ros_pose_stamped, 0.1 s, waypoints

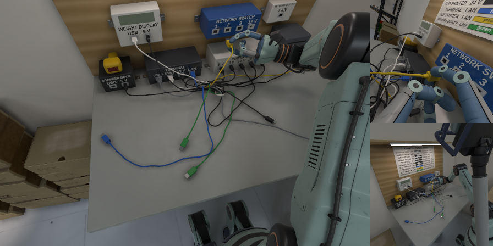R 573 -117 1005, 51 86 2, 86 -51 -4, 19, tips 0 28 102, 12 0 145, -12 2 145. Base. Head -15 56. Camera 55 192 1371, 54 -14 -83, -26 -97 0
pose: {position: {x: 0.5734, y: -0.1166, z: 1.0050}, orientation: {x: -0.615, y: -0.333, z: -0.615, w: 0.364}}
gripper: {position: 0.0190}
thumb: {thumb_x: 0.0000, thumb_y: 0.0283, thumb_z: 0.1015}
index: {index_x: 0.0119, index_y: 0.0000, index_z: 0.1447}
middle: {middle_x: -0.0123, middle_y: 0.0017, middle_z: 0.1447}
base: {forward: 0.0000, left: 0.0000, turn_left: 0.000}
head: {pan: -0.259, tilt: 0.976}

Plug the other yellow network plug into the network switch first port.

pose: {position: {x: 0.5752, y: -0.1099, z: 1.0099}, orientation: {x: -0.615, y: -0.332, z: -0.615, w: 0.364}}
gripper: {position: 0.0043}
thumb: {thumb_x: 0.0000, thumb_y: 0.0285, thumb_z: 0.1016}
index: {index_x: -0.0065, index_y: -0.0014, index_z: 0.1359}
middle: {middle_x: 0.0073, middle_y: -0.0026, middle_z: 0.1344}
base: {forward: -0.0006, left: 0.0002, turn_left: 0.000}
head: {pan: -0.256, tilt: 0.974}
